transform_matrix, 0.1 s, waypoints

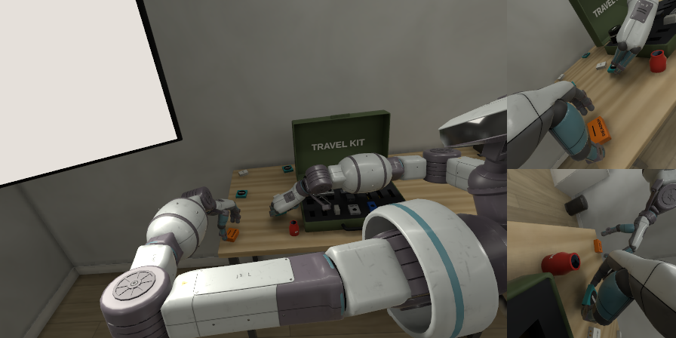R 681 331 842, 60 11 -80, -17 98 0, 27, tips 21 24 153, 22 91 155, 9 54 87. L 634 550 852, 1 0 -100, -87 49 -1, 78, tips 21 -8 153, 34 -107 154, 9 -107 155. Base. Camera -223 477 1601, 86 -6 -51, -15 -98 -14
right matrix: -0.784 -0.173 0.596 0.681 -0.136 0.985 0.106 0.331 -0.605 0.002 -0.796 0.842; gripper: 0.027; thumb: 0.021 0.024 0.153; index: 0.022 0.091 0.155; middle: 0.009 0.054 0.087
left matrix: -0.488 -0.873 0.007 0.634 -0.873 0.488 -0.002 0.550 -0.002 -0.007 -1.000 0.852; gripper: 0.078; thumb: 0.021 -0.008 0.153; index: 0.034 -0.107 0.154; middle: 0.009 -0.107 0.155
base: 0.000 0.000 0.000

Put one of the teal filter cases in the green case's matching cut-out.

right matrix: -0.784 -0.174 0.596 0.677 -0.138 0.985 0.106 0.321 -0.605 0.001 -0.796 0.884; gripper: 0.012; thumb: 0.023 0.044 0.149; index: 0.025 0.071 0.151; middle: 0.009 0.054 0.083
left matrix: -0.488 -0.873 0.008 0.634 -0.873 0.488 -0.002 0.550 -0.002 -0.008 -1.000 0.853; gripper: 0.079
